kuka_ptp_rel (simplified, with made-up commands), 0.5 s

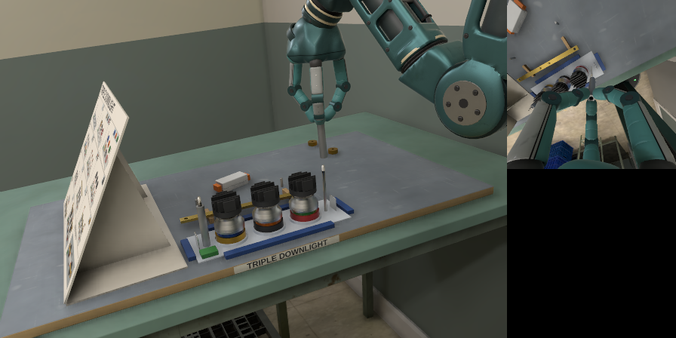R joints -25 7 132 9 -99 170, 386 160 1022, 0 0 -100, -77 -63 0, 8, tips 0 -12 151, 10 6 150, -11 7 150. Torso joints 780. Base. Camera -315 391 1219, 92 -14 -36, -19 -97 -11

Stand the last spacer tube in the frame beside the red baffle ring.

PTP_REL {A1 0.53, A2 -2.14, A3 -1.53, A4 0.64, A5 4.33, A6 -0.77}
GRIP(0.0)
